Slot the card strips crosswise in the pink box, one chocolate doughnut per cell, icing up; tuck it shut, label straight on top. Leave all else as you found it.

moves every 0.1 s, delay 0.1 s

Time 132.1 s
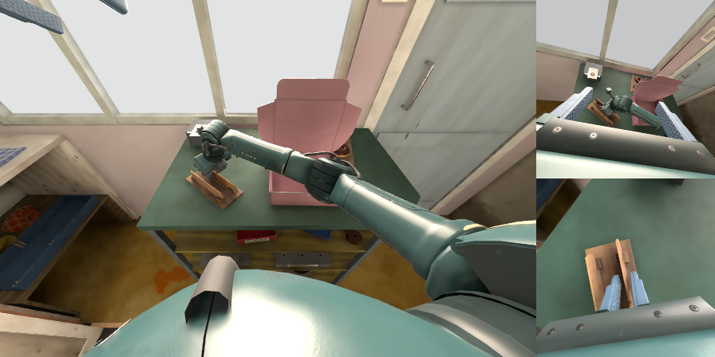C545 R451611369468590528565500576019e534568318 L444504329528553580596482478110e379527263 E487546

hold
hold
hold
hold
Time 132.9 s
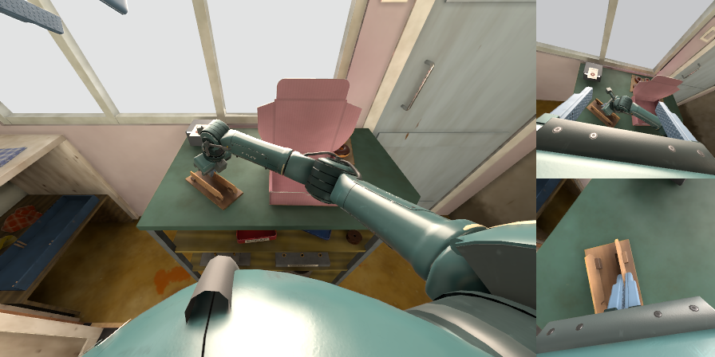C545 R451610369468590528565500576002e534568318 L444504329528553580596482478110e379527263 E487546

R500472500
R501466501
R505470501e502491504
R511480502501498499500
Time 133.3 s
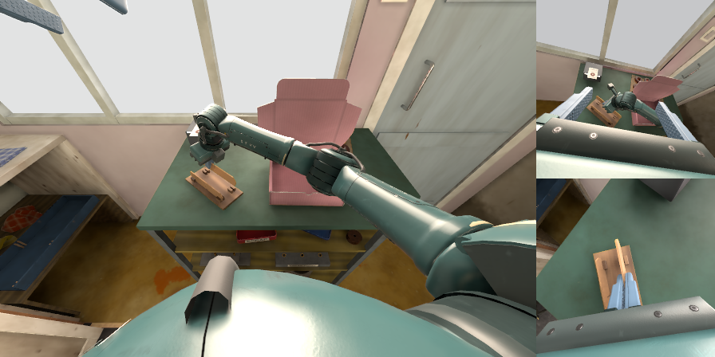C545 R451598369467590528565500576002e534563320 L444504329528553580596482478110e379527263 E487546

R524487502503494497500
R537489501504490495500
R548492499503487494500
R552495497502485494500
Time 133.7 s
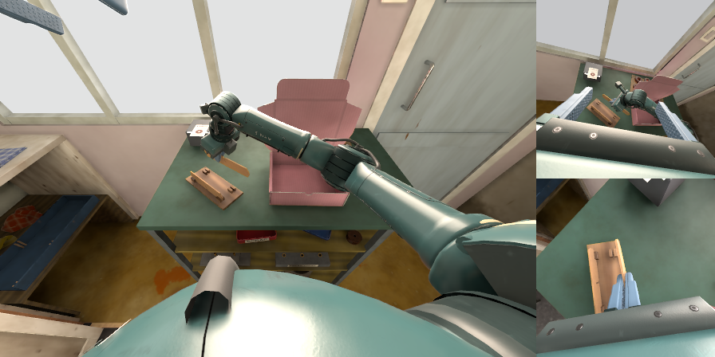C545 R462594370469591529557493582002e542563322 L444504329528553580596482478110e379527263 E487546

R553497495500485496500
R553498493499485497500
R553499493498485498500
R553500493497486499500
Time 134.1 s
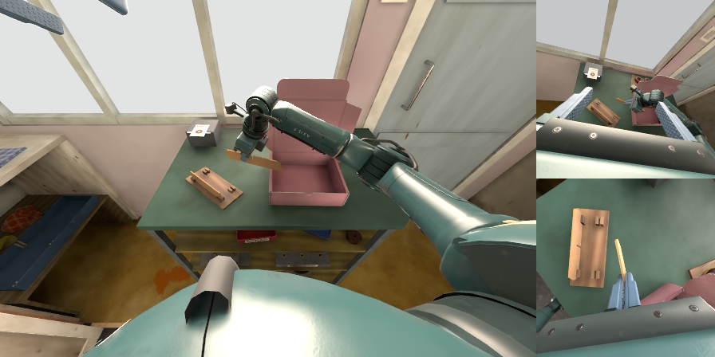C545 R484592367468592524537489592002e563564323 L444504329528553580596482478110e379527263 E487546

R553502493496486500500
R552502492496486502500
R551503492496486503500
R550504492495487504500
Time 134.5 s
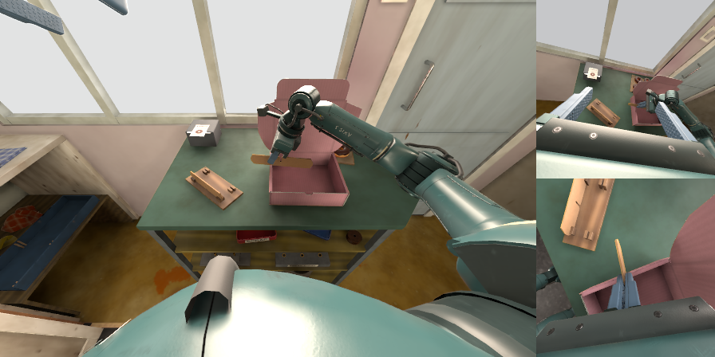C545 R509593364463592511516494599002e587564316 L444504329528553580596482478110e379527263 E487546

R545505493495489504500
R536505495496491503500
R523508497498494502500
R511511498
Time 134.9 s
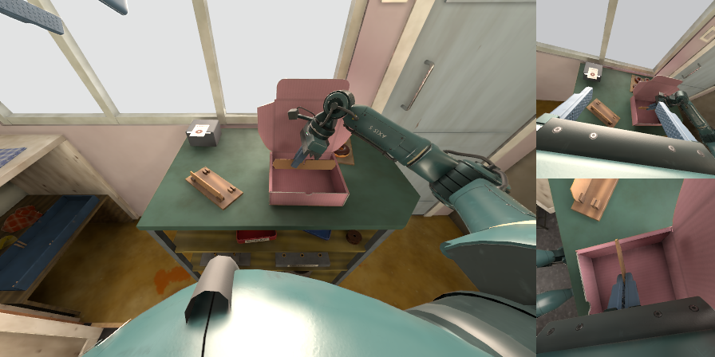C545 R523594362458591502503499600002e597564311 L444504329528553580596482478110e379527263 E487546

hold
R500503500
hold
hold
R500505502
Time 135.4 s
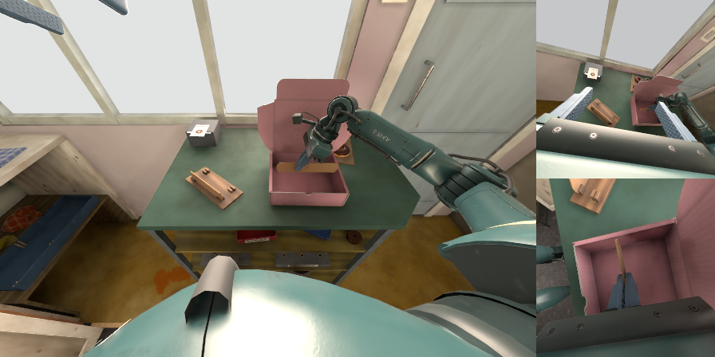C545 R525597361457591501502500600002e599565309 L444504329528553580596482478110e379527263 E487546

R499511504
R499521504
R499528503499501500500
R500530501e498514494
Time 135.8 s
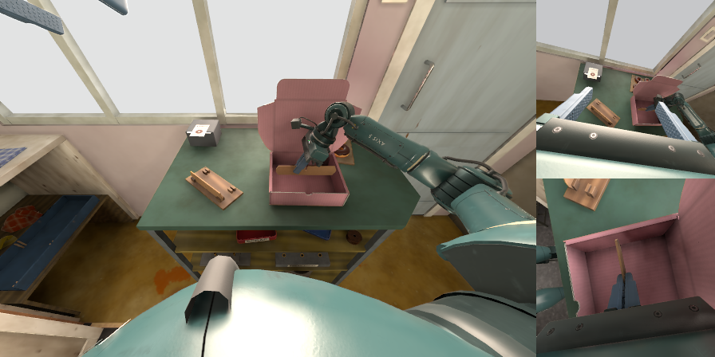C545 R525603363458591501502500600002e598566309 L444504329528553580596482478110e379527263 E487546

R500526500
R500518499
R500511500
R500505500
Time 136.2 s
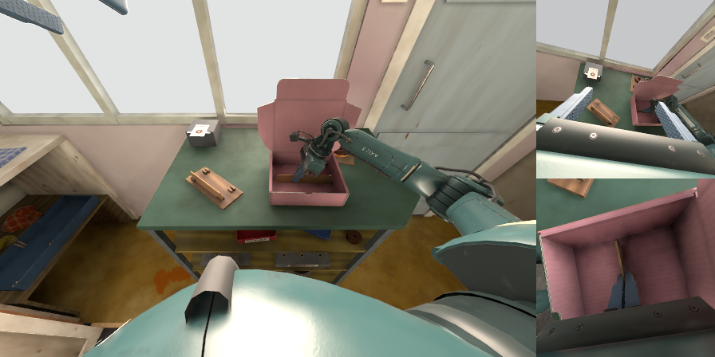C545 R525612363457590501503500600002e597571307 L444504329528553580596482478110e379527263 E487546

R500505500500500500500
hold
hold
R501505500500500500516
hold
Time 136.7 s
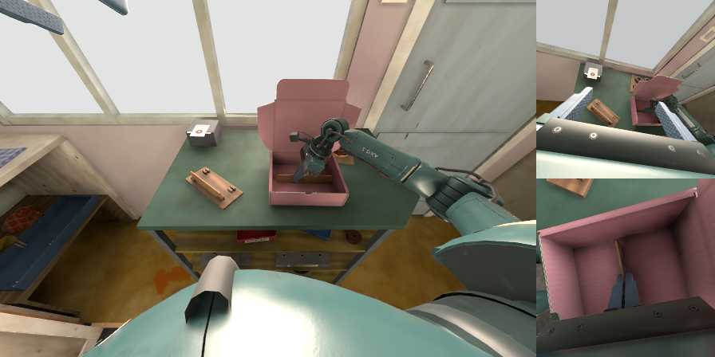C545 R525612363457591502503500600004e597571307 L444504329528553580596482478110e379527263 E487546

R500504500
hold
hold
hold
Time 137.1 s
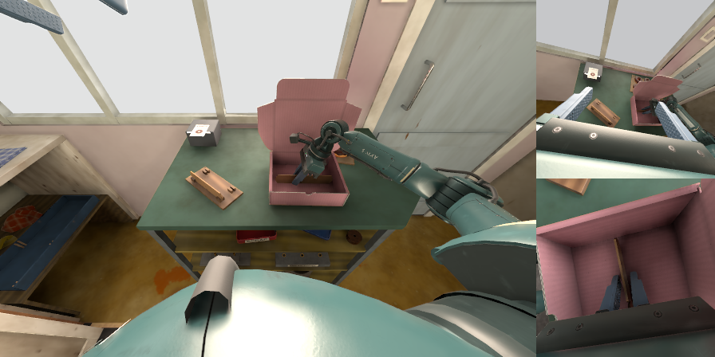C545 R525613363457590501503500600018e597571307 L444504329528553580596482478110e379527263 E487546

hold
hold
hold
hold
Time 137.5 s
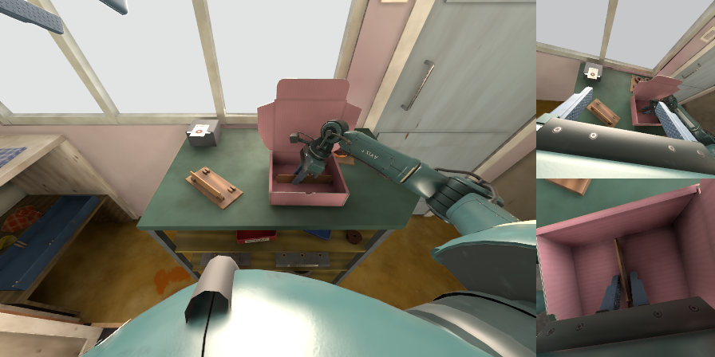C545 R525613363457590501503500600018e597571307 L444504329528553580596482478110e379527263 E487546

hold
hold
hold
hold
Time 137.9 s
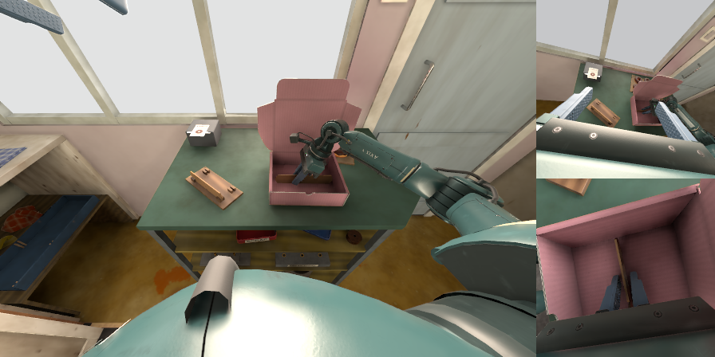C545 R525613363457590501503500600018e597571307 L444504329528553580596482478110e379527263 E487546

hold
R500492500
R500483500
R500471501
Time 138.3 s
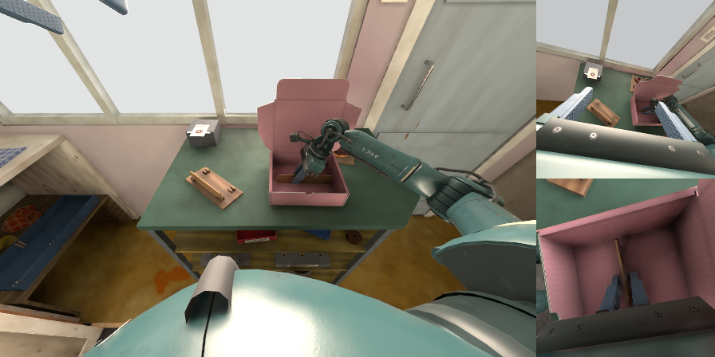C545 R525611363457590501503500600018e598571307 L444504329528553580596482478110e379527263 E487546

R498465501
R491469500501502499500
R482479498503505499500
R467488497505508498500
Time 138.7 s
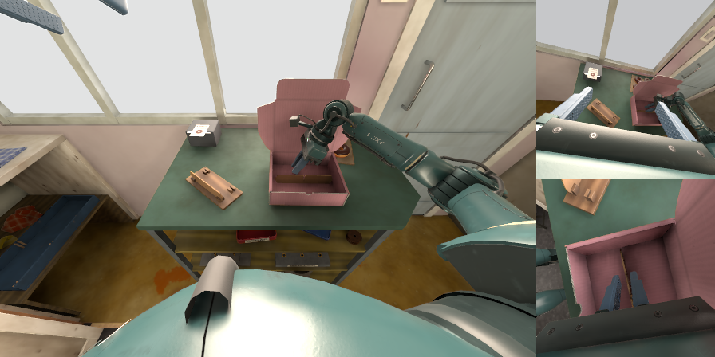C545 R522599363458591503505499600018e597567309 L444504329528553580596482478110e379527263 E487546

R456494496506511497500
R449496495506512497500
R448497494505513499500
R448498494504514500500
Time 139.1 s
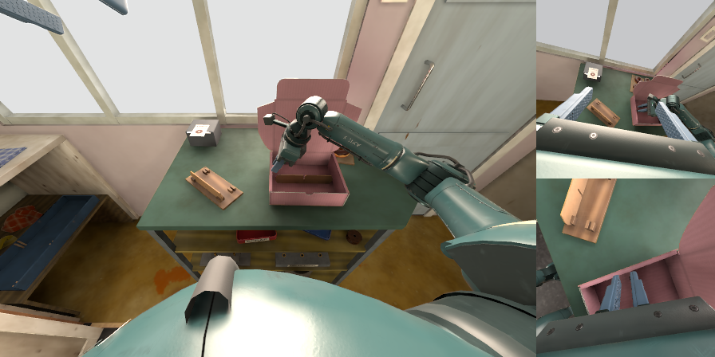C545 R501596361463591518522490597018e584568316 L444504329528553580596482478110e379527263 E487546

R448499494503514501500
R447500493502514502500
R447502492501514502500
R447503492499513503500
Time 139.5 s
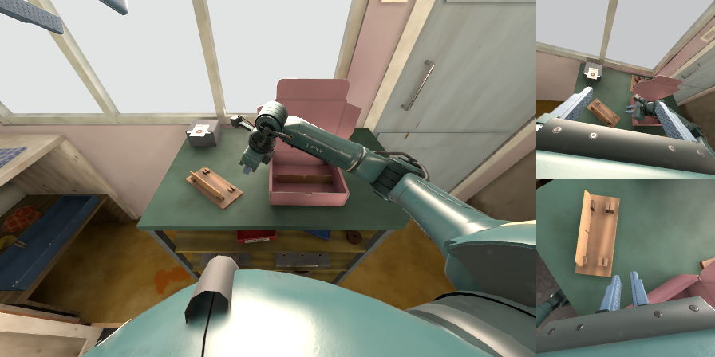C545 R482596358466590527539488591018e571569319 L444504329528553580596482478110e379527263 E487546

R448503492498513504500
R449504490496514505500
R453503489495513505500
R464502489495509504500
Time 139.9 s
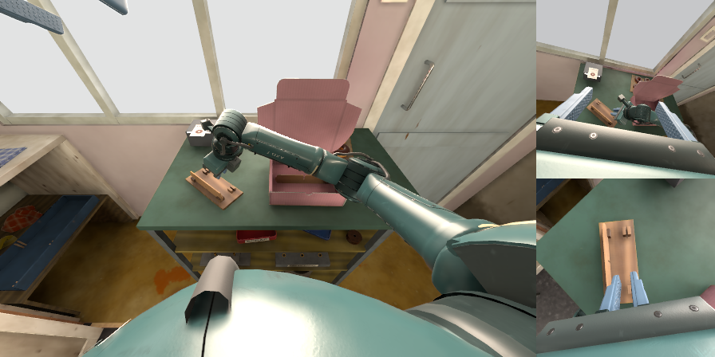C545 R461598354466590529557495582018e551570320 L444504329528553580596482478110e379527263 E487546

R477501492497506502500
R489500496498503501500e488503496
hold
hold
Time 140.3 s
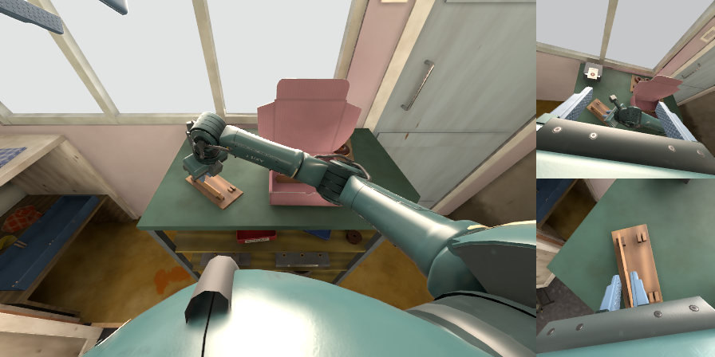C545 R452598352466590527563500578018e540571318 L444504329528553580596482478110e379527263 E487546

hold
R500506498501501500500
R499513497501502500500
R499523497
R499528498500501501500
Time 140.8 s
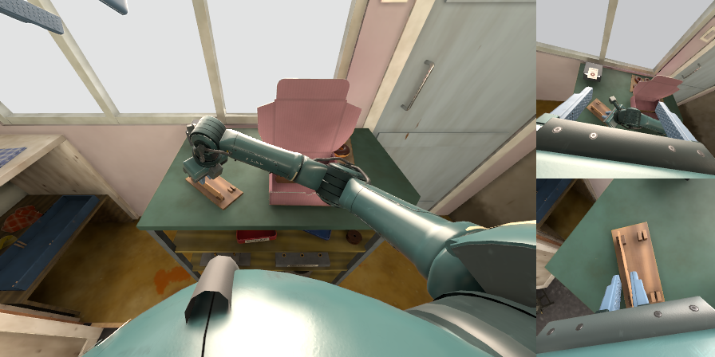C545 R452601351466590528564500577018e540572318 L444504329528553580596482478110e379527263 E487546

R500526499
R500518500
R500509500
hold
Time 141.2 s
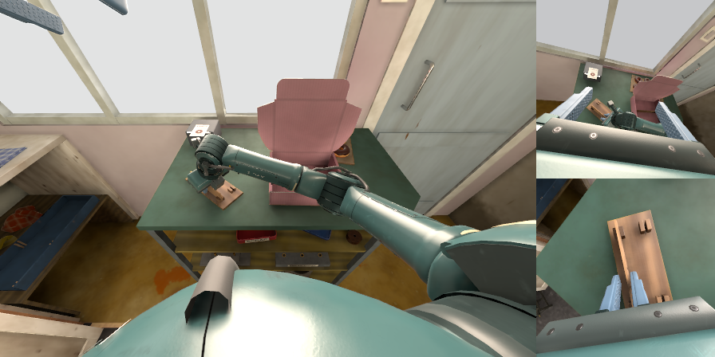C545 R452611351466590529565500576018e541577316 L444504329528553580596482478110e379527263 E487546

hold
R500500500500500500482
hold
hold
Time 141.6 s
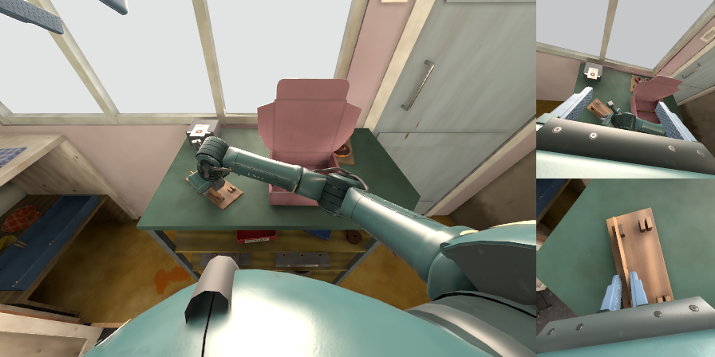C545 R452611351466589529565500576007e541577315 L444504329528553580596482478110e379527263 E487546

hold
hold
hold
R500492500
R500484500
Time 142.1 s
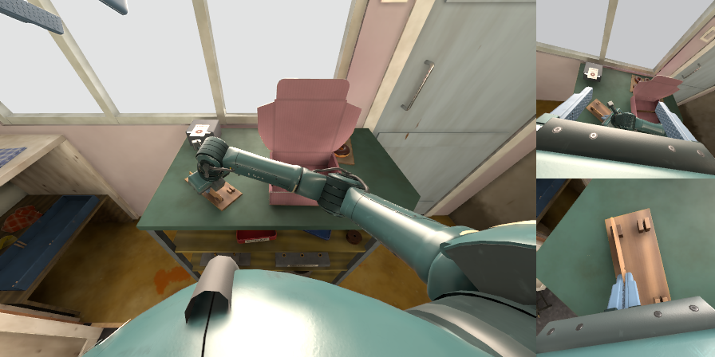C545 R452611351466590529565500576002e541577316 L444504329528553580596482478110e379527263 E487546

R501475501
R504473501500501500500
R515477503500505500500
R527484505500509501500
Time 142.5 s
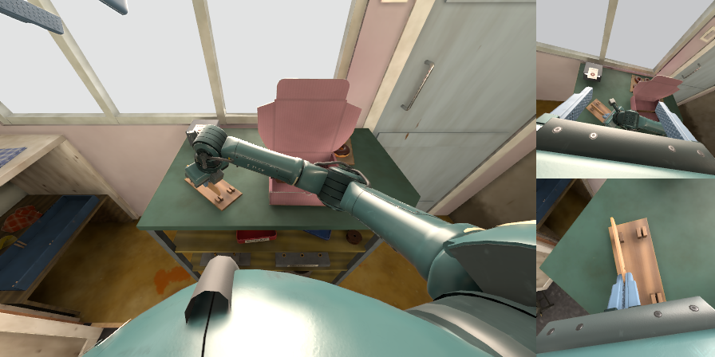C545 R453601351466589529566500576002e542573318 L444504329528553580596482478110e379527263 E487546

R540488506500513501500
R550488506500516501500
R554489506500517501500
R555490506499517501500e538506496
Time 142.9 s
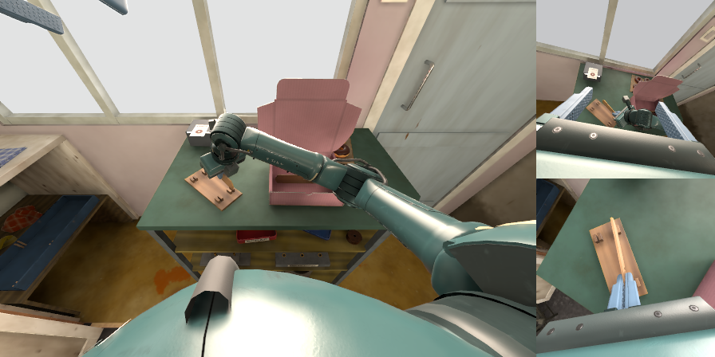C545 R470596353471589536579501562002e557574319 L444504329528553580596482478110e379527263 E487546

R555492505499517501500
R555493505499517500500
R556495505499518500500e541495494
R556496504499518500500e543489494
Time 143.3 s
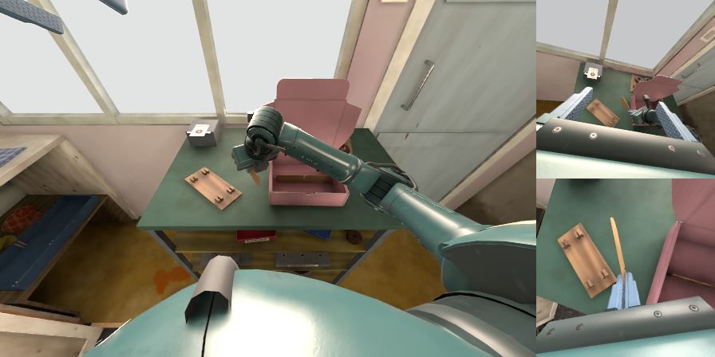C545 R493592355479589541591503541002e573575316 L444504329528553580596482478110e379527263 E487546

R557499504499518499500e542490491
R556501504499518498500
R555504502499518498500
R552506501499518498500
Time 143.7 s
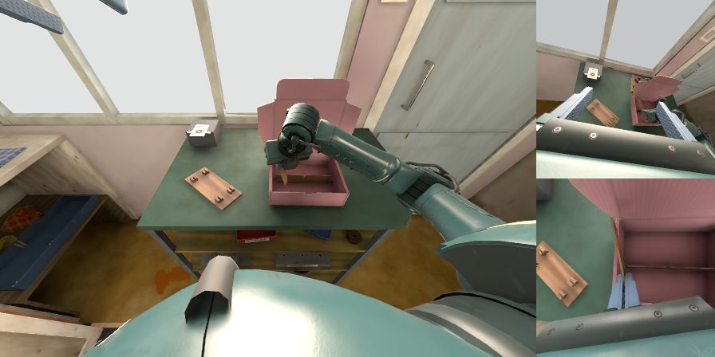C545 R514591357489589544598503519002e586572313 L444504329528553580596482478110e379527263 E487546

R541509500499514498500
R527511499499510498500
R514514499500505499500
R505515500
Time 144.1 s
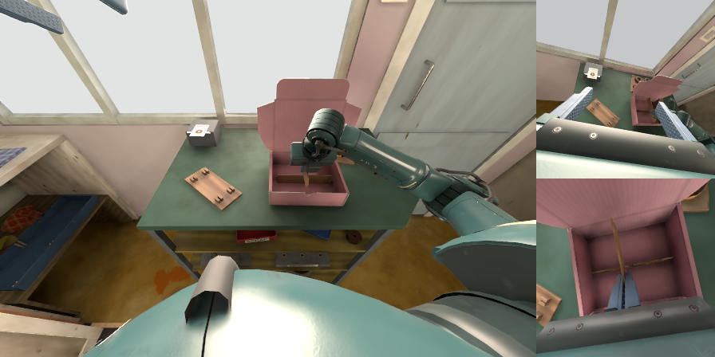C545 R532595357501590544600500497002e597572307 L444504329528553580596482478110e379527263 E487546

R501511500
hold
R499501500
hold
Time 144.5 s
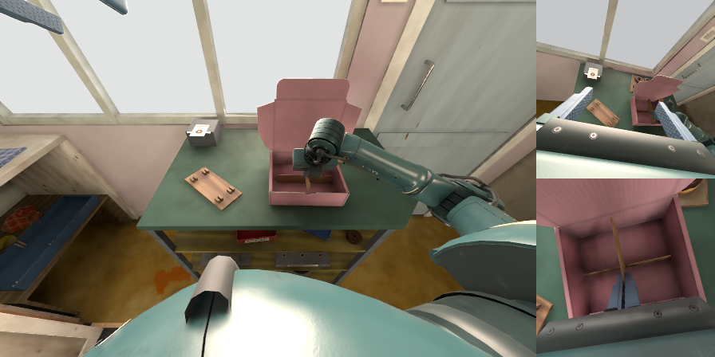C545 R532599357501590544600500497002e598573305 L444504329528553580596482478110e379527263 E487546

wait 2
R500503503
R501507506
R501511505
R501513502
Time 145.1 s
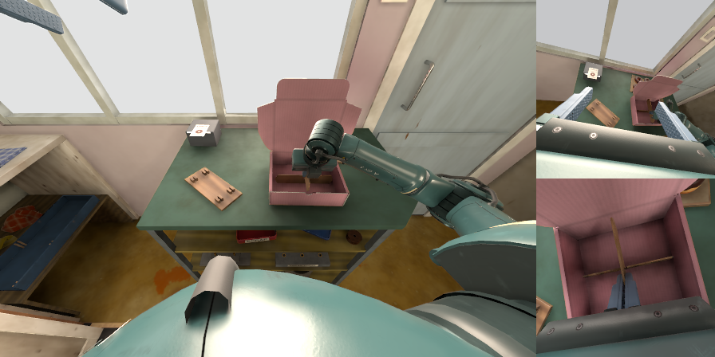C545 R532600358501590544600500497002e598573305 L444504329528553580596482478110e379527263 E487546

R500514500
R500513500
R500512500
R500511500
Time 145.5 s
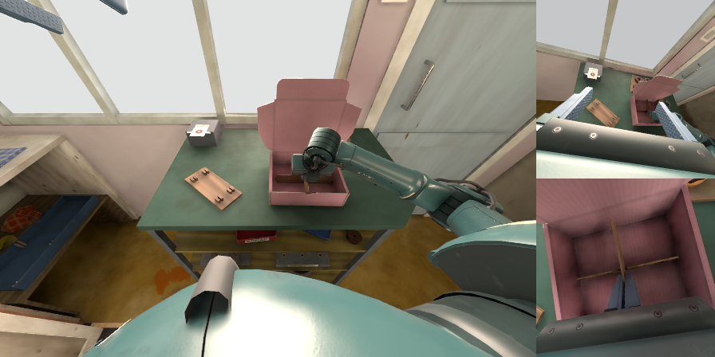C545 R533606359501589545600500497002e598575304 L444504329528553580596482478110e379527263 E487546

R500509499
R500508499
R500506499
R500506499499499499500
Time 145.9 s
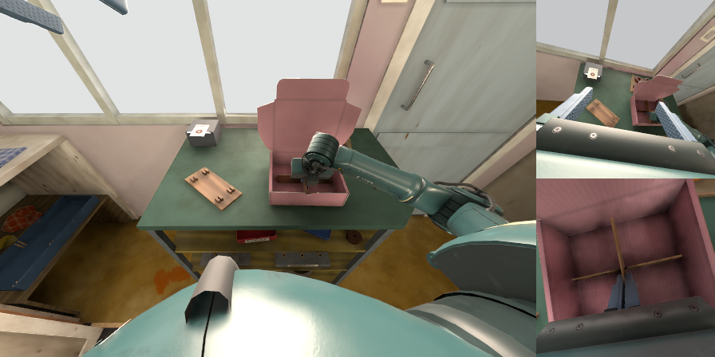C545 R533608359501589545600501497002e598576303 L444504329528553580596482478110e379527263 E487546

hold
hold
R499504500
R499507500
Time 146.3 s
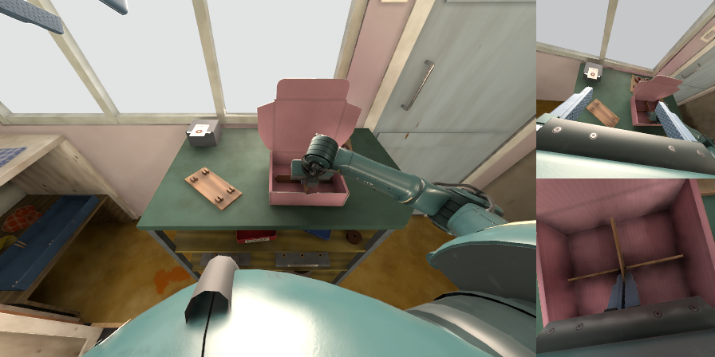C545 R533610359502589545600500497002e598576303 L444504329528553580596482478110e379527263 E487546

R499510500
R499510499
hold
hold
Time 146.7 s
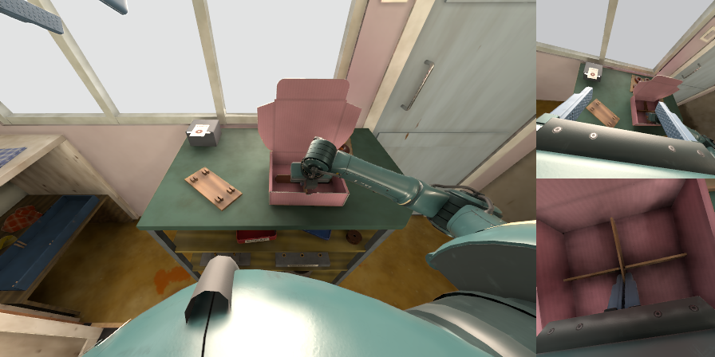C545 R533612359502589545600500497002e598577303 L444504329528553580596482478110e379527263 E487546

R500504500500500501516
hold
R500503500500500500500
R500499500
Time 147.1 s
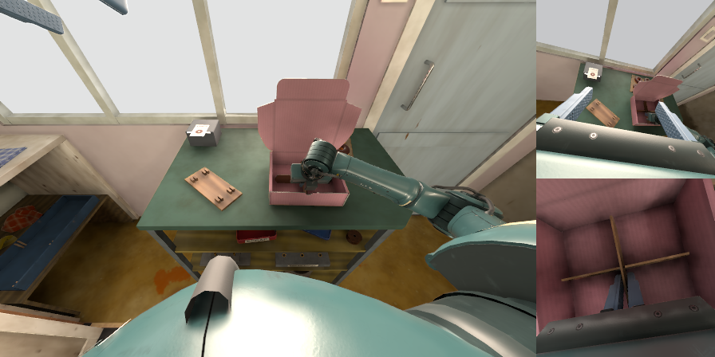C545 R533613358501590545600500498014e599577302 L444504329528553580596482478110e379527263 E487546

hold
hold
hold
R500492500
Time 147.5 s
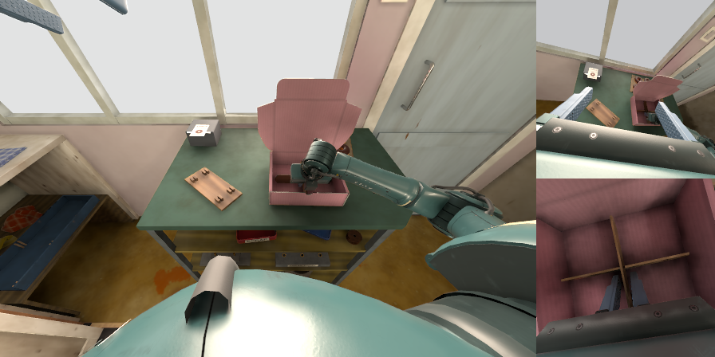C545 R533613358501589545600500498018e598577302 L444504329528553580596482478110e379527263 E487546

R500483500
R500472501
R501466500500500500510
R507469498
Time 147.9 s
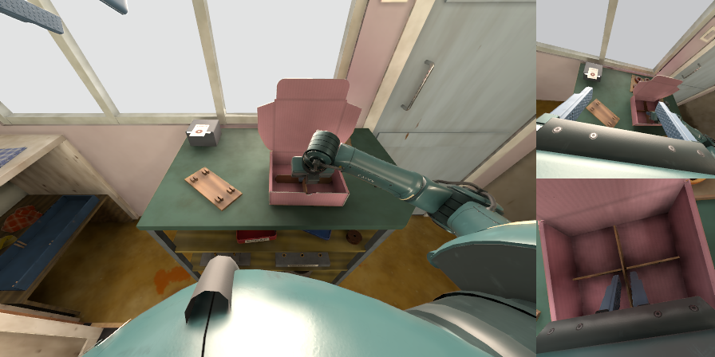C545 R533603358501589545600500498021e598574305 L444504329528553580596482478110e379527263 E487546

R516476496
R530483492499500501500
R542487488497501501500
R549493485495501500500
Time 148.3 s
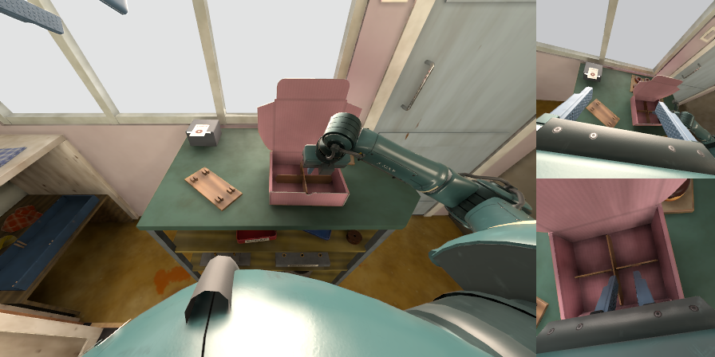C545 R544595355500590543600501497028e608567300 L444504329528553580596482478110e379527263 E487546

R547499485494500500500
R537502487494500500500
R524502491495500499500
R512501496
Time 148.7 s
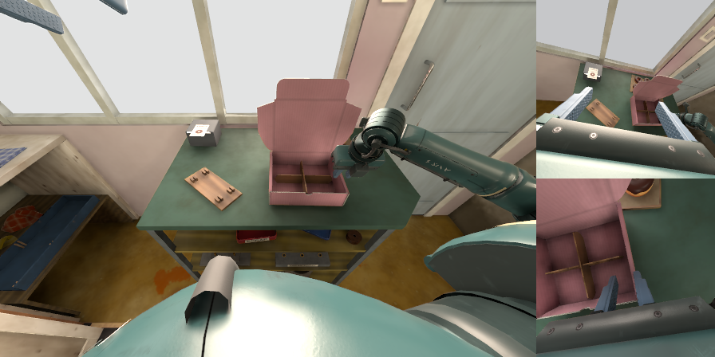C545 R559595350501593536600500497028e620559289 L444504329528553580596482478110e379527263 E487546

hold
hold
hold
R502505500
R505512499
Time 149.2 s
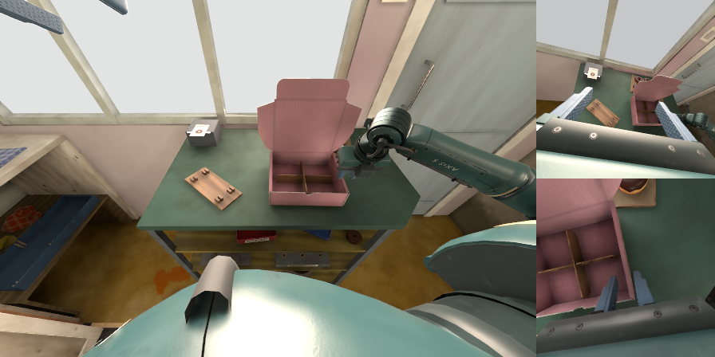C545 R561595350501593536600500497028e621558288 L444504329528553580596482478110e379527263 E487546

R505521499
R503526499
R501524499
R501517500
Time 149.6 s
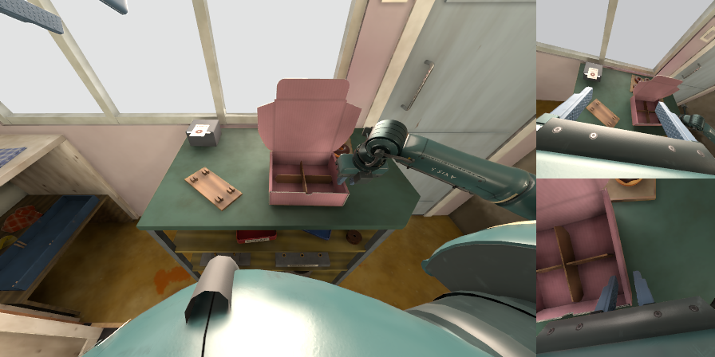C545 R562602349501593536600500497028e622559286 L444504329528553580596482478110e379527263 E487546

R500509500
hold
hold
R500499500500500501480
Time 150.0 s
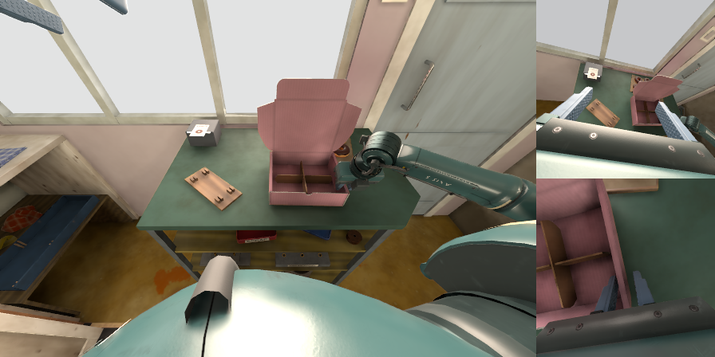C545 R562607349502593536600500497028e622560285 L444504329528553580596482478110e379527263 E487546

hold
hold
hold
hold
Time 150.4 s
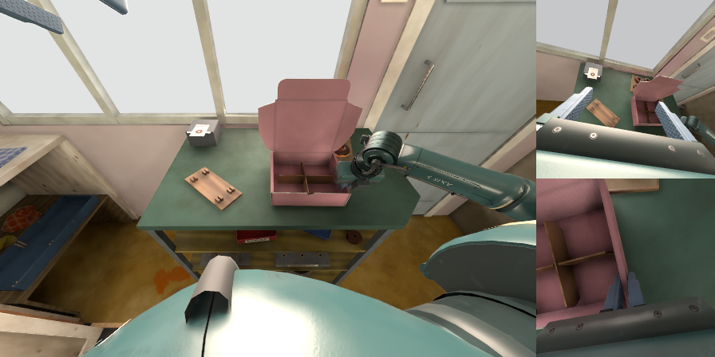C545 R562607349501593536600501497010e622559285 L444504329528553580596482478110e379527263 E487546

hold
R502500501500497499500
R503500502500494499500
R506500504500489500500
R507499505500485500500
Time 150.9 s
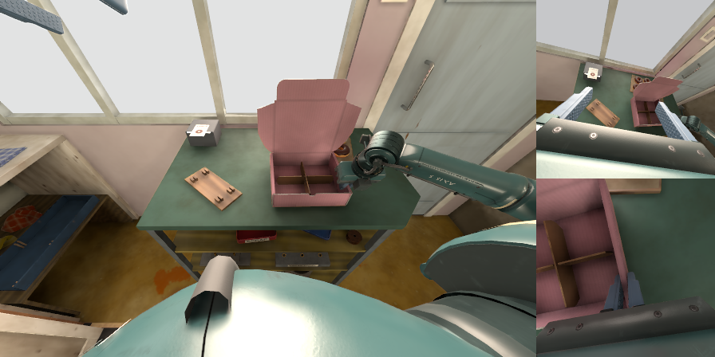C545 R564607350498593536600500505009e623558284 L444504329528553580596482478110e379527263 E487546

R508499507500482500500
R506500508500481500500
R504500509500481500500
R502500510500481500500
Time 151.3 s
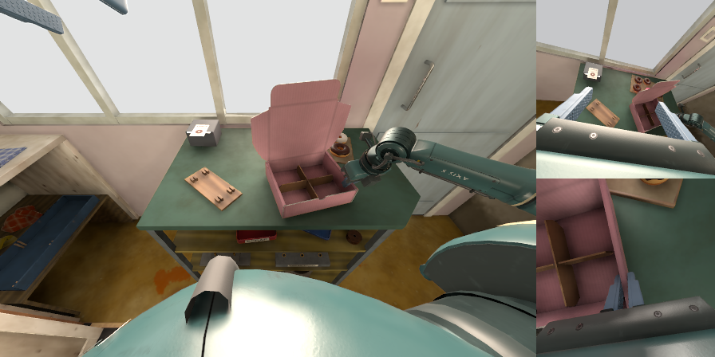C545 R566606353490593534596500528009e625554282 L444504329528553580596482478110e379527263 E487546

R500500512500482500500
R497500513500482500500
R495500514500481500500
R493500515500481500500
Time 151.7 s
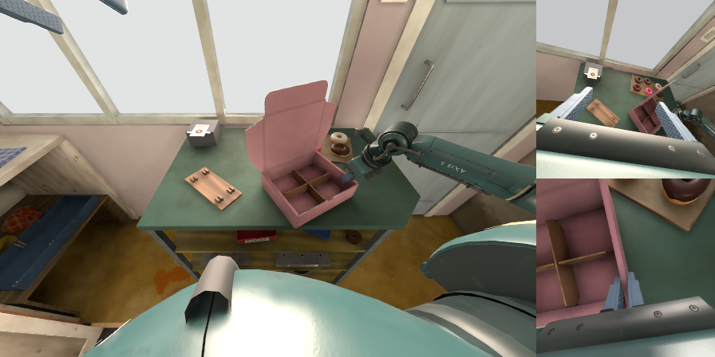C545 R566606358481593530585500553009e624555283 L444504329528553580596482478110e379527263 E487546

R491501515500481500500
R489501515500481500500
R487501516500482500500
R485500517500482500500
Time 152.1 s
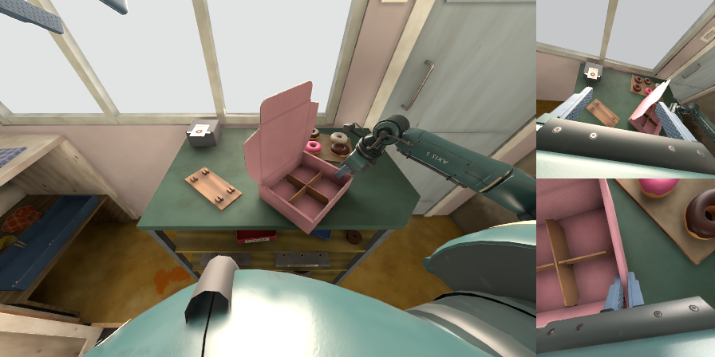C545 R562606364474593524567500574009e620560289 L444504329528553580596482478110e379527263 E487546

R482501518500481500500
R480501518500481500500
R478500518500481500500
R477500518500481500500
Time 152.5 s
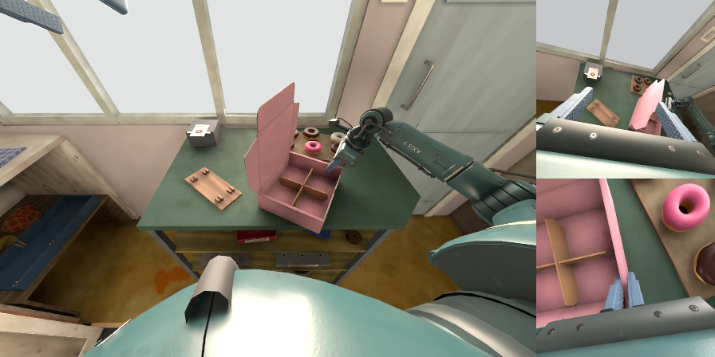C545 R554606372468593516545500589009e611565298 L444504329528553580596482478110e379527263 E487546

R475501518500482500500
R474501518500482500500
R473501517500482500500
R473501516500483500500
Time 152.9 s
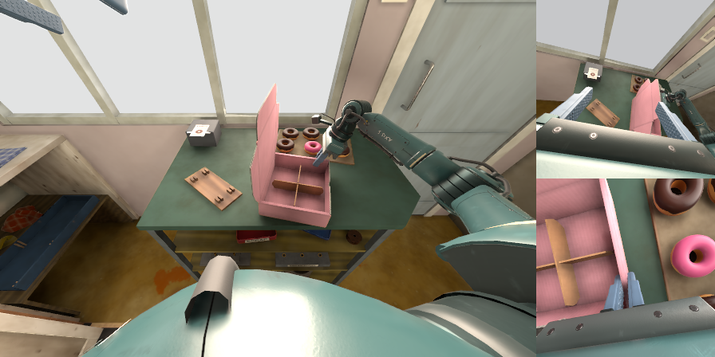C545 R542606380465593506516500599009e595566311 L444504329528553580596482478110e379527263 E487546

R479501513500487500500
R486502508500492500500
R494502504
R498502501499499500500
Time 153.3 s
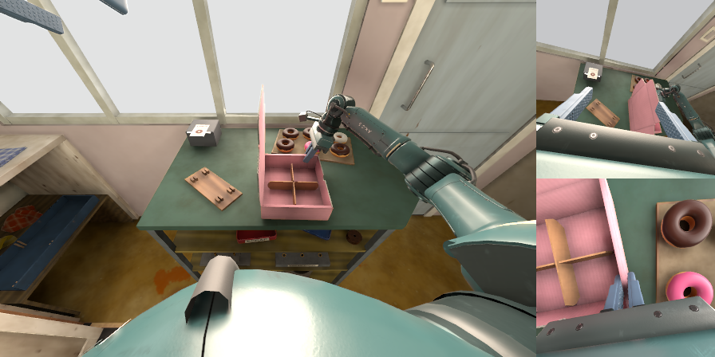C545 R536606384465593501503500600009e588565316 L444504329528553580596482478110e379527263 E487546

hold
hold
R500502500500501500519
hold
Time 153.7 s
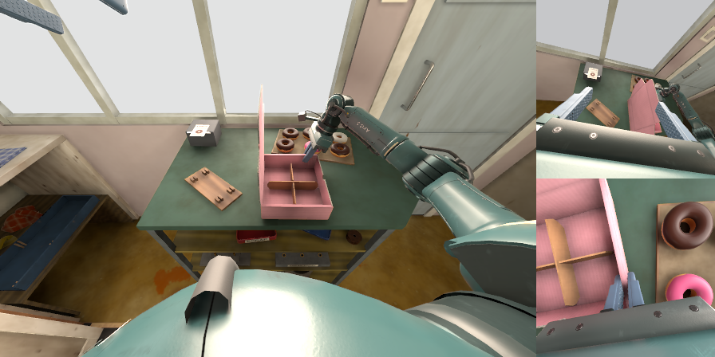C545 R536606384465593501502500600009e586565316 L444504329528553580596482478110e379527263 E487546

hold
hold
hold
hold
hold
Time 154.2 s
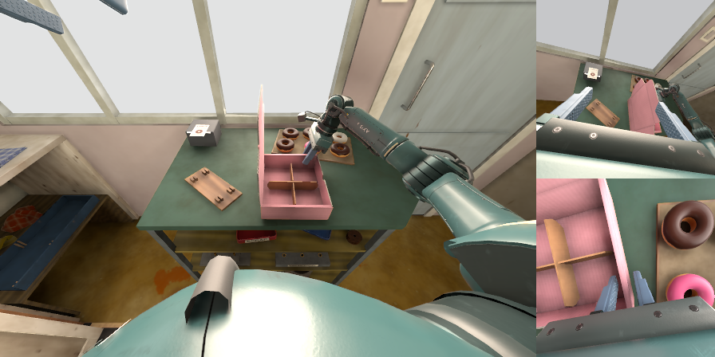C545 R536607384465593501503500600028e586565316 L444504329528553580596482478110e379527263 E487546

hold
R500493500 L500503500
R501485501 L500506499500501501500
R502475501500501500500 L501508499499502502500
R504471499500503500500 L501507499
R508475498499506501500 L501505499
